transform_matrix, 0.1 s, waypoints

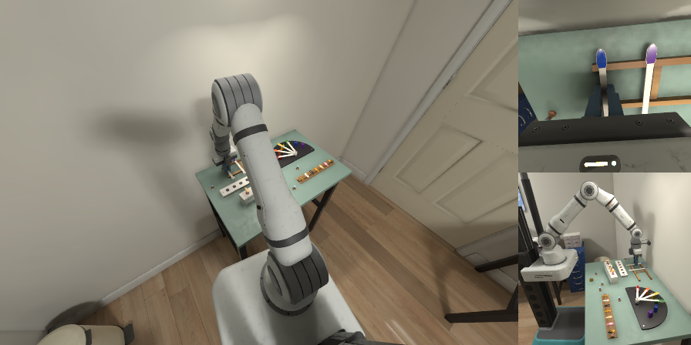R 624 34 23, -1 0 -100, 20 -98 0, 9. Camera -4 120 706, 60 -25 -76, -39 -92 0
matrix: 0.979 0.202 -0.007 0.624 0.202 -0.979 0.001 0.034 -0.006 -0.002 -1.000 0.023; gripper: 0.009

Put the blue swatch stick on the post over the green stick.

matrix: 0.979 0.202 -0.006 0.624 0.202 -0.979 0.001 0.032 -0.006 -0.003 -1.000 0.064; gripper: 0.000
